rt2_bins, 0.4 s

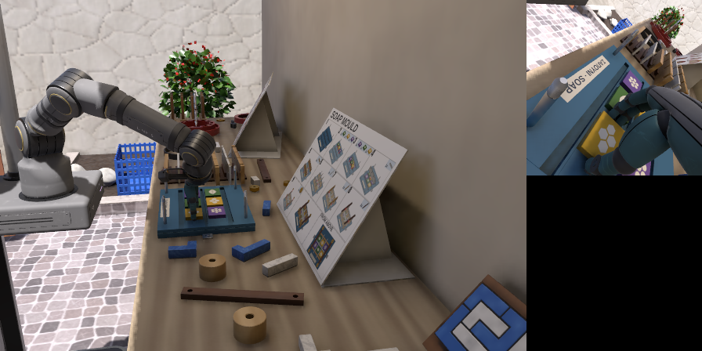R 443 -204 35, -1 0 -100, 1 100 0, 53, tips 12 5 105, 19 71 105, 3 70 105. Base. Camera 420 -1305 490, 17 93 -32, 98 -18 0

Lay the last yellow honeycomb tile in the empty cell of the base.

0 131 136 165 128 128 119 78 128 128 128 128 129 128 128 129 128 128 128 128
